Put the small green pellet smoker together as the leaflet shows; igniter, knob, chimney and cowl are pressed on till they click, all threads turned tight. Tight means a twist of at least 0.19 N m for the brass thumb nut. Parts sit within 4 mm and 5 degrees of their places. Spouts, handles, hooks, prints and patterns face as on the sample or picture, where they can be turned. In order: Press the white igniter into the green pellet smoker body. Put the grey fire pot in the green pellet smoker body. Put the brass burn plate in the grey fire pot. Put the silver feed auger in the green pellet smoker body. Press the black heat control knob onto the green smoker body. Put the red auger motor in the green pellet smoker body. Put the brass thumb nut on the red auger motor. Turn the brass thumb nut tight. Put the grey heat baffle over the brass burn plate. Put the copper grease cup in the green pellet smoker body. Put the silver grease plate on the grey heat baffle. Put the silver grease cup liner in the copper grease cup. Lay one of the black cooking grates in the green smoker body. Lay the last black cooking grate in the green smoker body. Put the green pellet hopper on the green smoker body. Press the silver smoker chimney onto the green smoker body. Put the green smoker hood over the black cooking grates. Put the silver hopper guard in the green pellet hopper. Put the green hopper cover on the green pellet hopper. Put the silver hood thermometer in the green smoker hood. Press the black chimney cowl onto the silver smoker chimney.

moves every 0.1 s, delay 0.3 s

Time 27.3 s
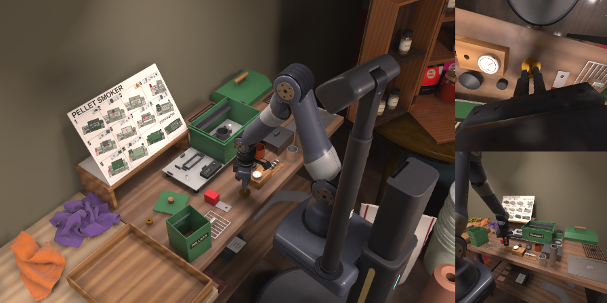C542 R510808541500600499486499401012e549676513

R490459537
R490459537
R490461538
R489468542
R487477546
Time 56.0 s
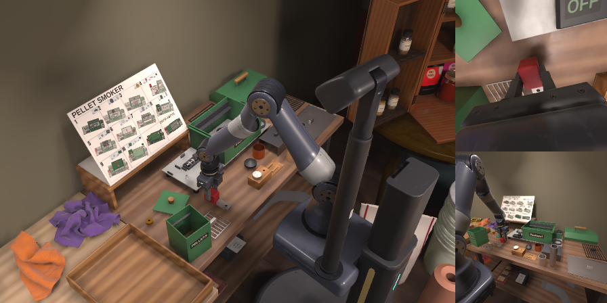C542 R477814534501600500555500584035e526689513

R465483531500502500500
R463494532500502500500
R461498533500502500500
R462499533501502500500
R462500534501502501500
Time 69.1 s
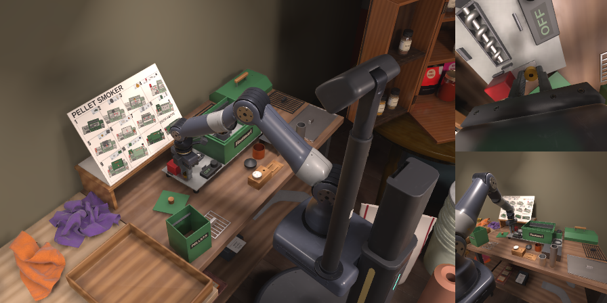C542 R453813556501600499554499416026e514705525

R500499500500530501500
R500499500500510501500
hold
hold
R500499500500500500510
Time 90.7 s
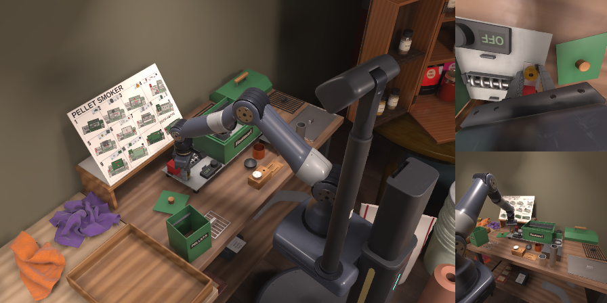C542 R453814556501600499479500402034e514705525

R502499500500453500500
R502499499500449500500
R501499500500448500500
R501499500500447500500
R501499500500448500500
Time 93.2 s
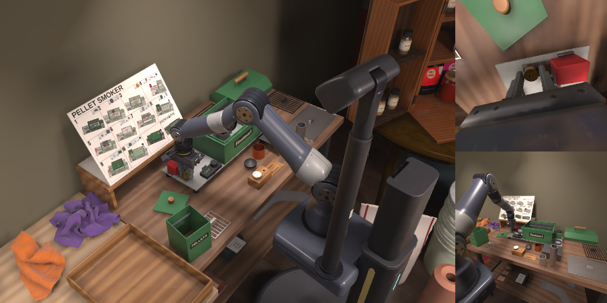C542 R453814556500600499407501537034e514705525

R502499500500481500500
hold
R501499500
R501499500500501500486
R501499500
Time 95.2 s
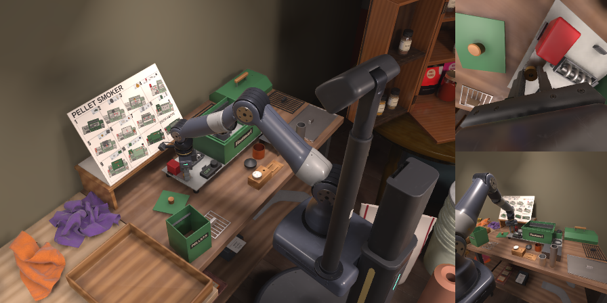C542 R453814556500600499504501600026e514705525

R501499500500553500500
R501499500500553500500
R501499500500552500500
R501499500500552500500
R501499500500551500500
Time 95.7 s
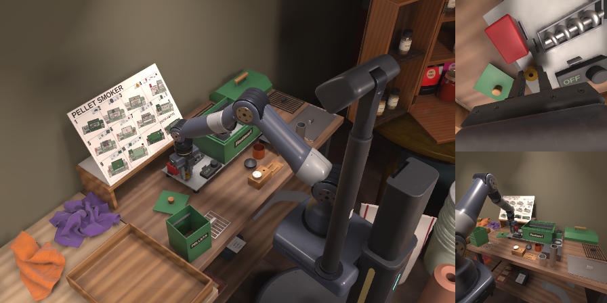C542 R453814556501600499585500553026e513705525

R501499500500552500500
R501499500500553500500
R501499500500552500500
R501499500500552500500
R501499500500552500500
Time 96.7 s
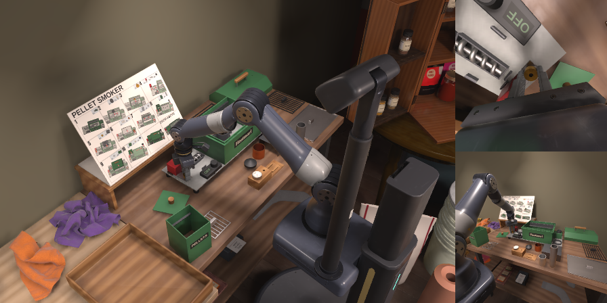C542 R453815556501600499518499402027e513706525

hold
hold
R501499500500500500510
R501499500500500500509
hold
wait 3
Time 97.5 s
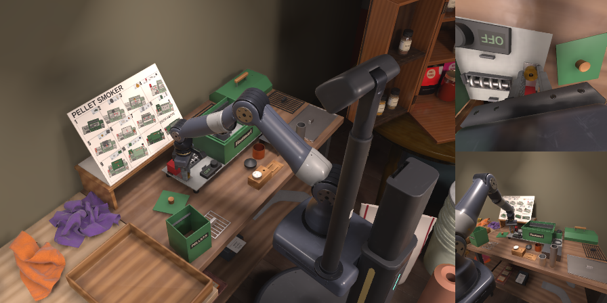C542 R453814556501600499479499402026e513706525

hold
hold
R502499500500477500500
R502499500500454500500
R501499500500445501500
R501499499500445501500
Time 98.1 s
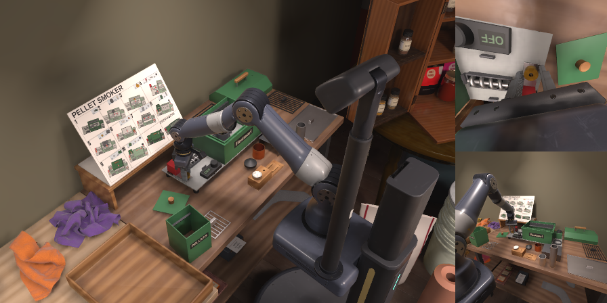C542 R453814556501600499483499401035e513706525

R501499500500445500500
R501499500500448500500
R501499500500468500500
hold
hold
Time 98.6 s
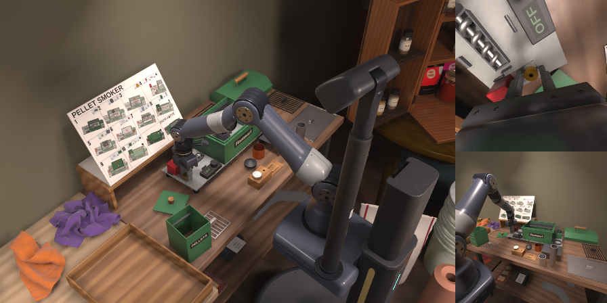C542 R453814556501600499575499434035e513706525

R501500500500500500480
hold
hold
R501499500
R501499500500504501500
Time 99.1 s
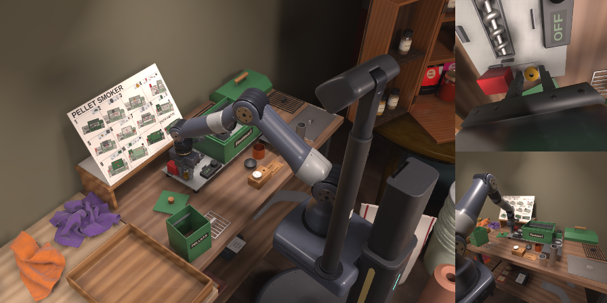C542 R453815556501600499586499449028e513706525

R501499500500523501500
R501499500500544500500
R501499500500554500500
R501499500500557500500
R501499500500556500500
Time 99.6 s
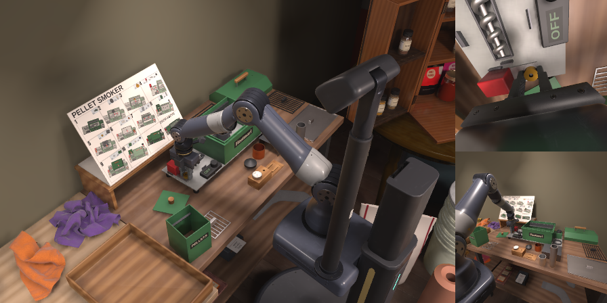C542 R453815556501600499573499431027e513706525

R501499500500553500500
R501499500500534500500
R501499500500513500500
hold
hold
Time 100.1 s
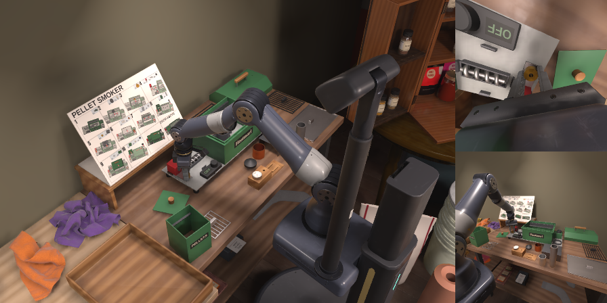C542 R453815556501600499484499401027e513706525

R501499500500500500510
R502499500500500500508
hold
hold
R501499500500496500500
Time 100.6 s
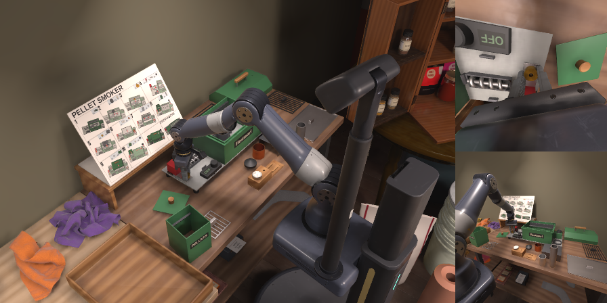C542 R453815556501600499479499402030e513706525

R501499500500477500500
R501499500500457501500
R501499499500447501500
R501499500500446500500
R501499500500445500500
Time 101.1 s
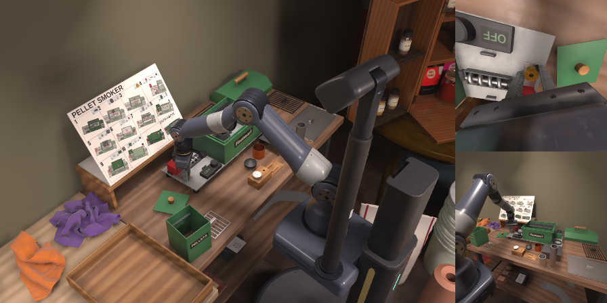C542 R453815556501600499503499400034e513706525

R501499500500448500500
R501499500500468500500
hold
hold
R502499499500500500466
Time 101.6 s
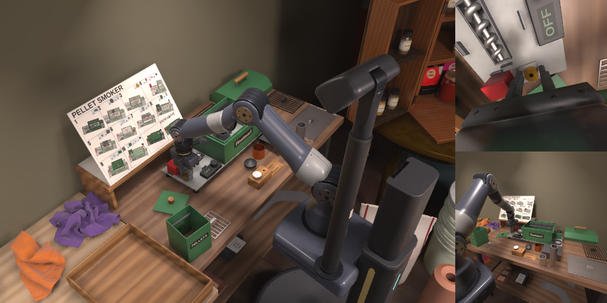C542 R453815556501600499584499446034e513706525

hold
R501499500
hold
hold
hold
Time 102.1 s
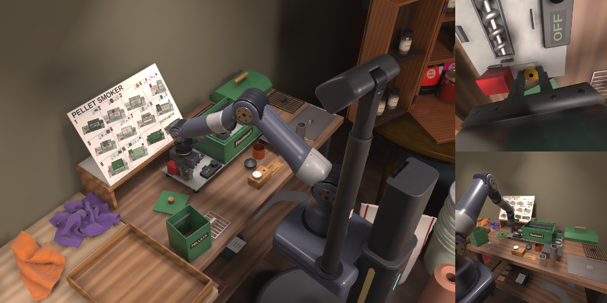C542 R453815556501600499586499449027e513706525

R501499500500504501500
R501499500500523501500
R501499500500543500500
R501499500500550500500
R501499500500547500500
R501499500500539500500
R501499500500529500500
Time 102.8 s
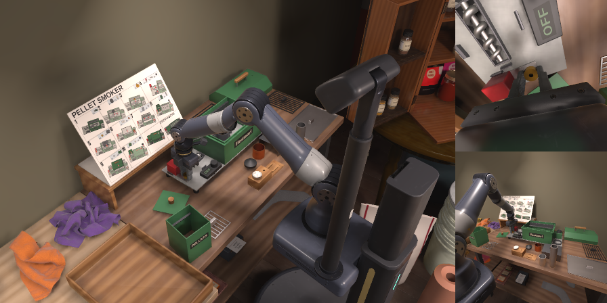C542 R453815556501600499559499419027e513705525

R501499500500520500500
R501499500500515500500
R502499500500512500500
R502499500500509500500
R501499500500507500500
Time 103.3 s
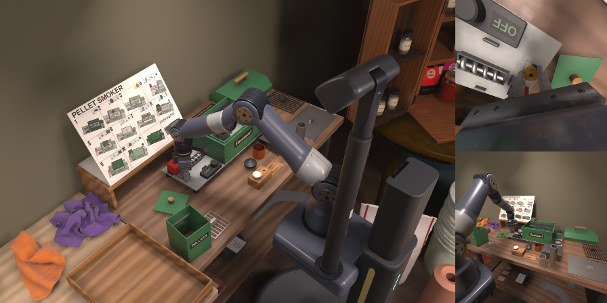C542 R453815556501600499510499400027e513706525

R501499500500506500500
hold
hold
R501499500500501500510
R501499500500501500508
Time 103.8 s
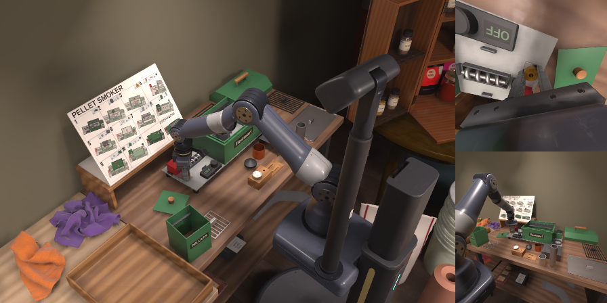C542 R453815556501600499494499400027e513706525

hold
hold
hold
hold
R502491500
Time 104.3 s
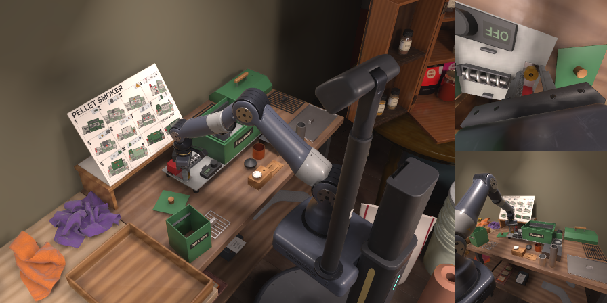C542 R453815556501600499493499400035e513706525

R503481500500499501500
R508467504500495501500
R515455509500490500509
R523453515500484500500
R530456518501478500500
R534459521501475500500
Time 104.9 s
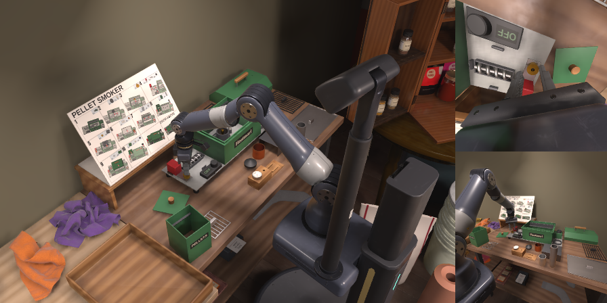C542 R456802558500600499501499400038e519698523

R536462522500473499500
R539473525500469499500
R543484528500466499500
R546492530500465500500
R546498530501465500500
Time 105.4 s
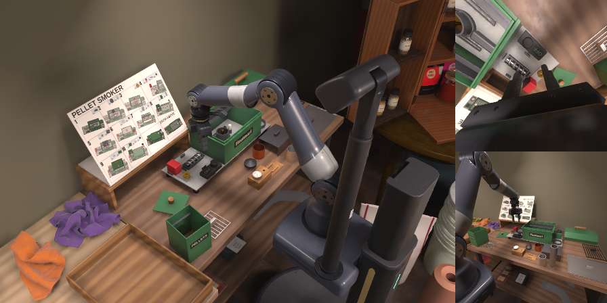C542 R474781570500600500548500412044e535686524

R548500530501463500500
R547500530500463499500
R547499530500463499500
R547500531501463499500
R547499530501463500500
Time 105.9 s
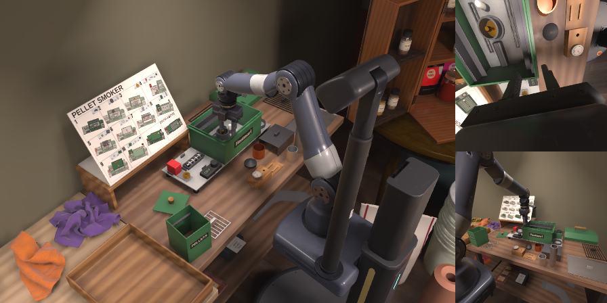C542 R496779585499600500589501455044e546682527

R547500530500463500500
R546506529500464499500
R543515528500466499500
R539526526500468499500
R536534524501471499500
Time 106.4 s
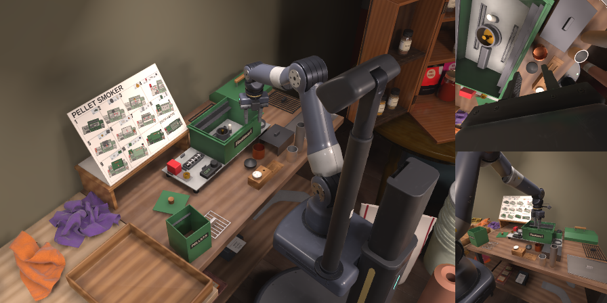C542 R524781603499600499596501528044e557682535

R534538521501473499500
R532538519500475500500
R523531515500481500500
R515523509500488500500
R507511504
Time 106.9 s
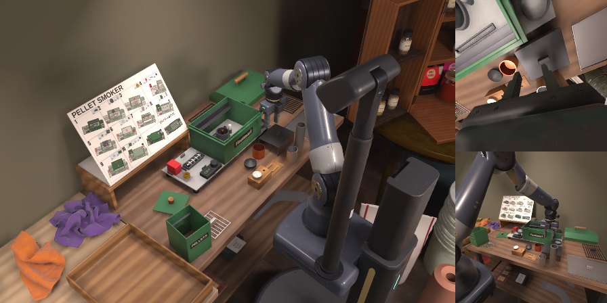C542 R544799615499600499568501573044e562691549

R502503501501499500500
hold
hold
hold
hold
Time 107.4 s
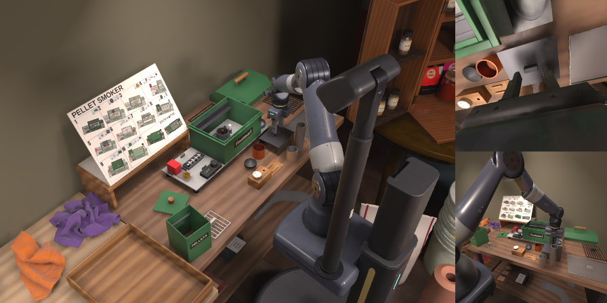C542 R547805618499600499560501580044e564694553

R500499499
R499499499
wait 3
R501503499500501500500
R501507499
R501511499500501499500
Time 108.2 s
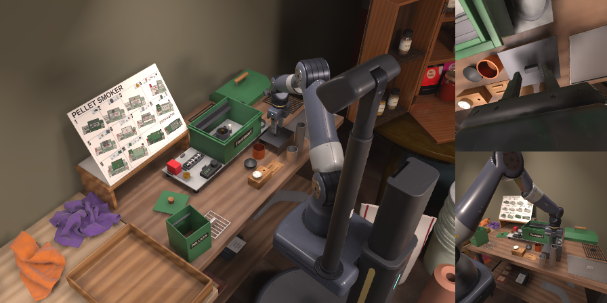C542 R547805618499600499560501580044e563694553

R501512499
R500511499
R500508500
R500504499
R501501499
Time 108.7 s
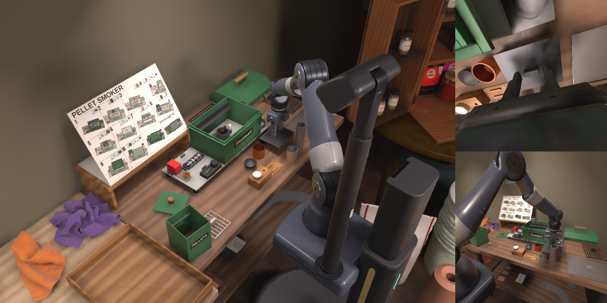C542 R547810618500600499561500579044e563696555

hold
R500500500500500501460
R500500500500500501460
R500499499500500500460
hold
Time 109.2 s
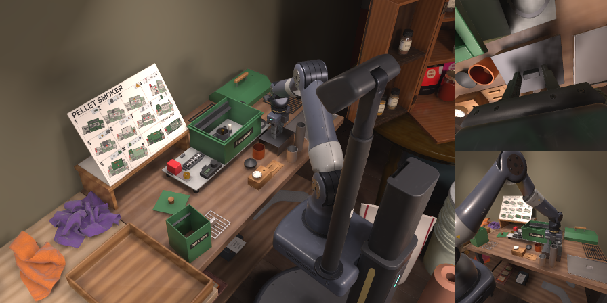C542 R547812618500600499561501579041e563697556

hold
R501499500
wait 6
R500491499
R500481499
R501465499
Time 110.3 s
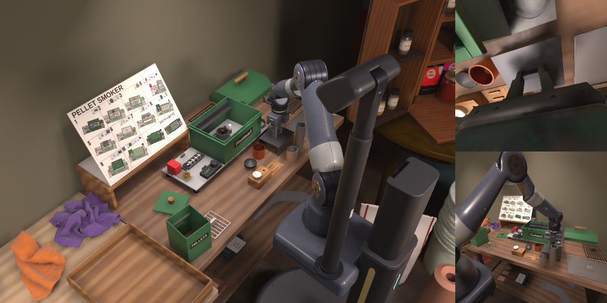C542 R547812618500600499561501579031e563697556

R501450499
R501442499
R500442499
R499444499
R495446499
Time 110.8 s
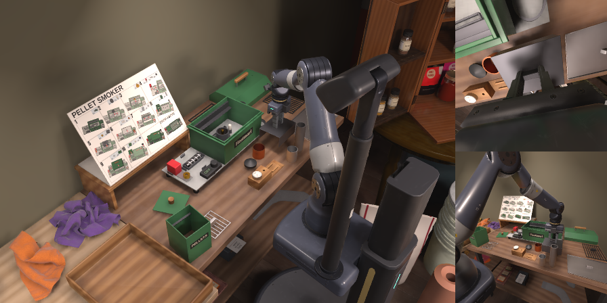C542 R547795618500600499561501579031e564691550

R481455498
R466465498
R454481498
R447493499
R445498498
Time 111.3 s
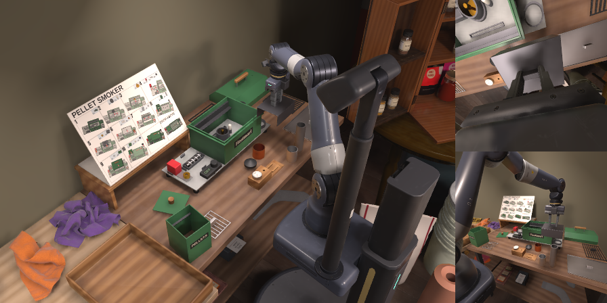C542 R539766617500600499561501579031e563684540

R446499498
R446500498
R447502498
R450513498
R457526499
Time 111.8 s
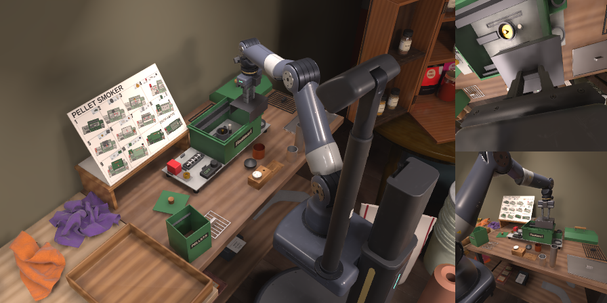C542 R510765617501600499561501579031e550691544

R472538499
R486546499
R496551500
R500549500
R502535500
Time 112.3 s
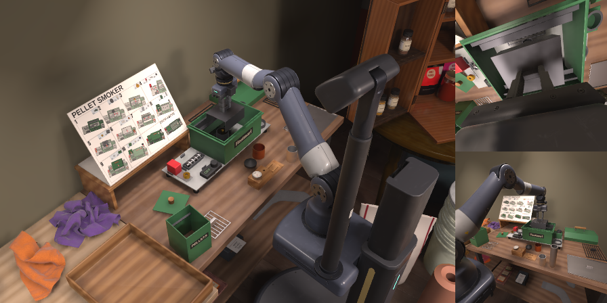C542 R490782617500600499561500579031e537703549

R502519499
R501507499
hold
R501498500
hold
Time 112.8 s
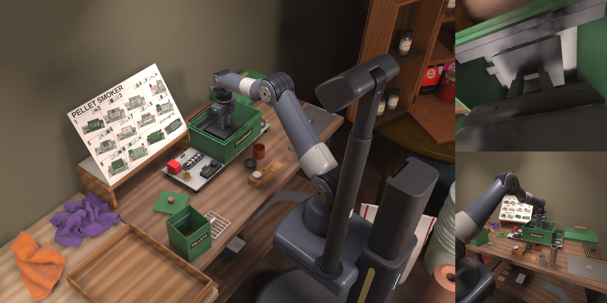C542 R490799617500600499561501579031e535708552

hold
hold
hold
R502498499
hold
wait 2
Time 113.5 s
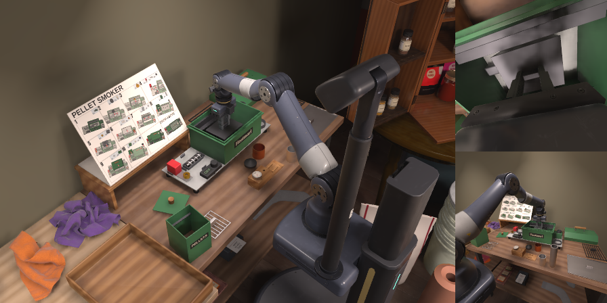C542 R490799617500600499561501579031e535708553

R501501500499500500500
R501503500
R501505499
R501504499
R501504499
R501503500
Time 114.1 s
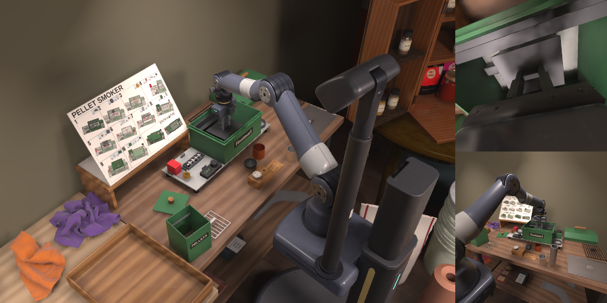C542 R490801617500600498561501579031e535709553

R500501500
hold
R501499499
hold
R501500499499500500510
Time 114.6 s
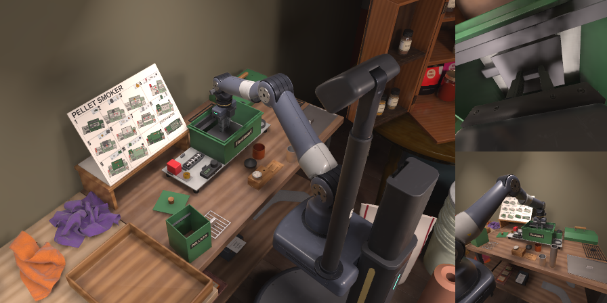C542 R490803617500600498561501579031e535710554

R501500499499500500505
hold
hold
hold
hold
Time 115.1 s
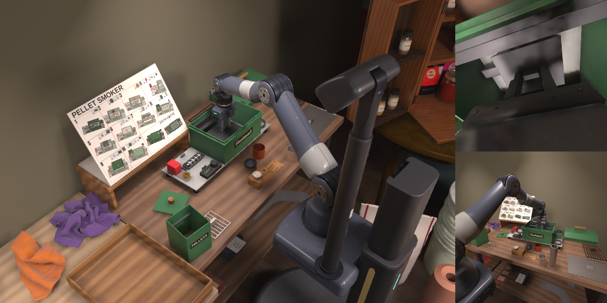C542 R490803617500600498561501579036e535710554

R501493500
R501484499
R503469498
R508457496501500501529
R517455492502500502500
R526458487503500503500
R534468483503500504500
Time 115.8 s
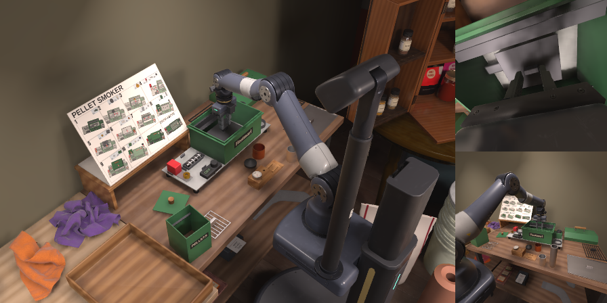C542 R491794616500600498561501579036e537704551

R541477481504500505500
R543491480504500506500
R543503479504500506500
R540516481504500505500
R536528483504500504500
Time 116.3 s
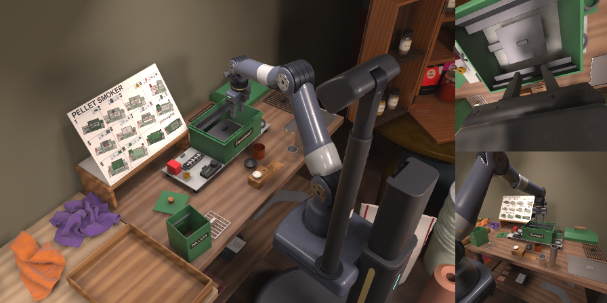C542 R505777610493600504561501579047e550687539

R526538488503500503500
R516545492
R508549496
R502546499
R500535500
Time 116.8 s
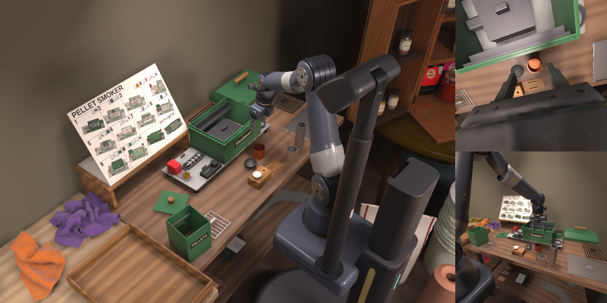C542 R526790600484598512561501579065e561680533

R500521500
R501510499
hold
hold
R500499500
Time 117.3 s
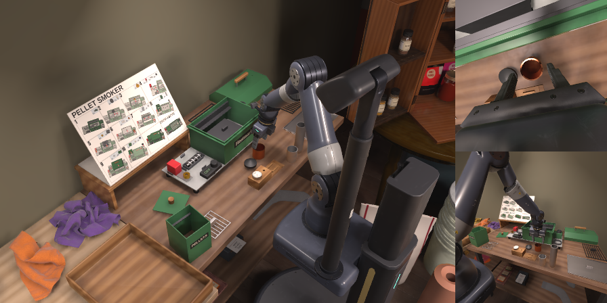C542 R527809599484598511561501579065e557687542

R500500500
R500504500
R500509500
R500513500
R500515500501500501500
R500514500
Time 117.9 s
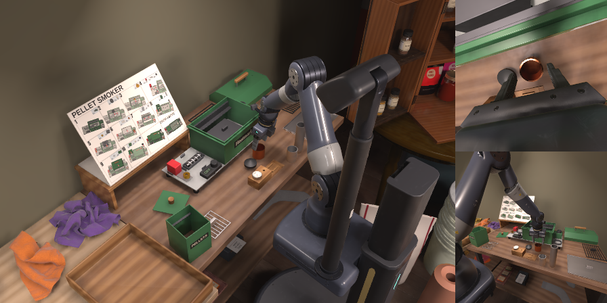C542 R527811599484598512561500579065e557688543

R500510500
hold
R501500499
R501499499500500500460
R501500500500500500460
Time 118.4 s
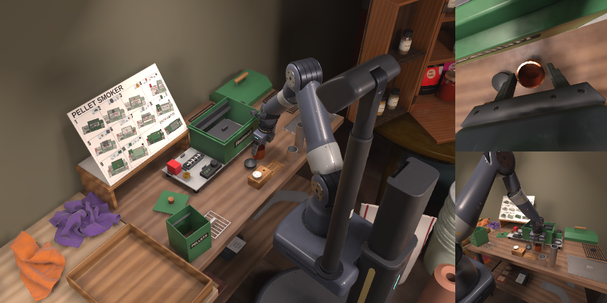C542 R526818599483598512561500579065e555691547

R500500500500500500460
R500500499500500500460
R500499499500500500490
R501499499500500500490
R501500500500500500490
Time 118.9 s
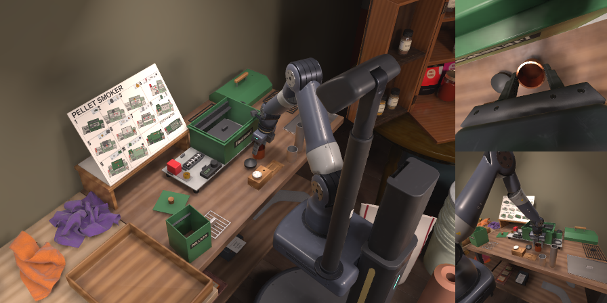C542 R527818599483598512561500579053e555691547

hold
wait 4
R500492499
R500481499
R500464500
R501450500
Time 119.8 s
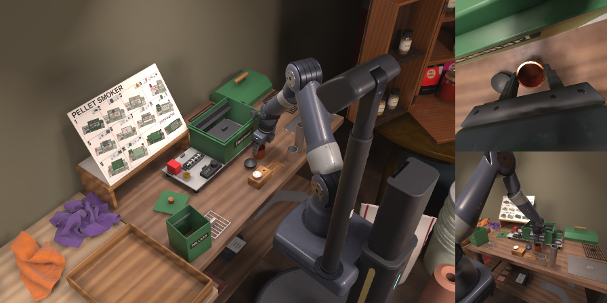C542 R527818599484598512561500579053e555691547

R501443499
R501444499
R500444502500498500500
R501445507500493500500
R501457518500481500500
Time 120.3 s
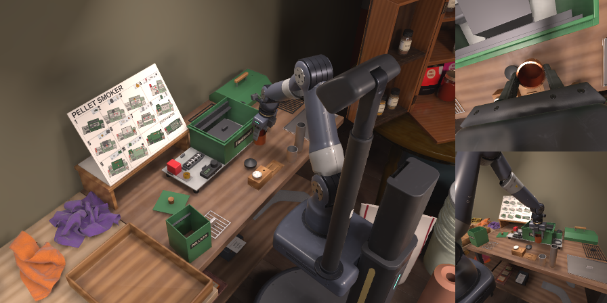C542 R527792599483598512561500579053e561680532

R501468529500469500500
R500483536500462500500
R501495538501460500500
R501500539501458500500
R502500539500459500500
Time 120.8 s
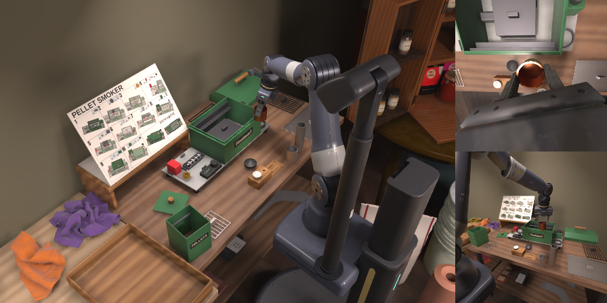C542 R527771611480598504523501597053e564681534

R502499539500459500500
R502501538501459500500
R502507536501462501500
R502515532501467501500
R502530521501478500500
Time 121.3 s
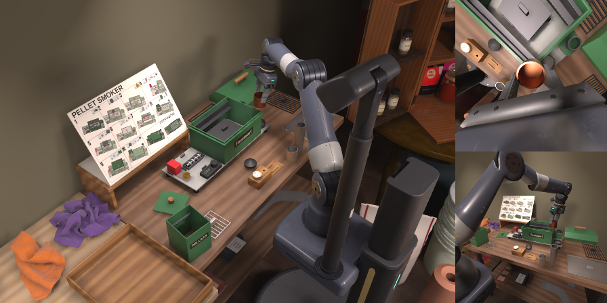C542 R528772632483598488447501585053e560701558

R501544509501490500500
R500550503501496500500
R500550501
R500540500
R500526499
